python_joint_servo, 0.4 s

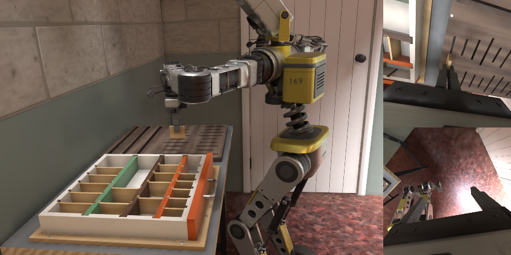R joints 92 97 -66 126 106 -111 32, 270 -395 210, 0 0 -100, 0 -100 0, 110. L joints 93 92 -90 136 92 -92 70, 280 333 105, 0 0 -100, 43 -90 0, 5. Torso joints 388. Base. Camera -431 1212 455, 57 -77 -30, -82 -58 -6
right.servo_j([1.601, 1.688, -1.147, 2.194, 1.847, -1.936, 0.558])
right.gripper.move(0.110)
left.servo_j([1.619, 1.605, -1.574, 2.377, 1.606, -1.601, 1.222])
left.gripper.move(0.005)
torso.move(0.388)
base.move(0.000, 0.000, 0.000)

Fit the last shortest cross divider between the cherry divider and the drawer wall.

right.servo_j([1.603, 1.687, -1.144, 2.193, 1.848, -1.940, 0.559])
left.servo_j([1.668, 2.042, -1.589, 2.417, 1.597, -1.648, 0.817])
left.gripper.move(0.000)
torso.move(0.386)
